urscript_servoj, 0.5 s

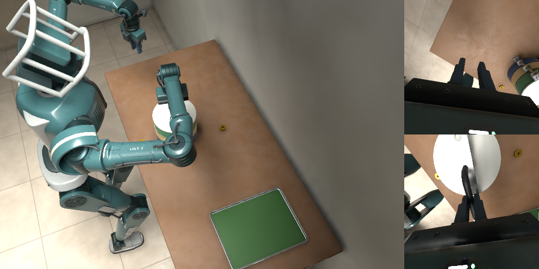R joints 102 28 -93 109 -79 90 2, 398 -65 252, 0 -1 -100, 98 -20 0, 11. L joints 119 75 -116 122 -83 88 -111, 364 326 227, 0 0 -100, 41 -91 0, 28. Torso joints 409. Base. Camera 184 -908 1435, 19 50 -85, 93 -38 -1
servoj([1.7738, 0.4879, -1.6196, 1.8945, -1.3868, 1.5639, 0.0348]) # right
rq_move(230) # right
servoj([2.0813, 1.3131, -2.0291, 2.1305, -1.4429, 1.5359, -1.9365]) # left
rq_move(191) # left
set_torso([0.409])
set_base([0.000, 0.000, 0.0000])

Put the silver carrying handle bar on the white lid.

servoj([1.7340, 0.3195, -1.6363, 1.7571, -1.4228, 1.5332, 0.0841]) # right
rq_move(255) # right
servoj([2.0811, 1.3149, -2.0291, 2.1307, -1.4426, 1.5354, -1.9378]) # left
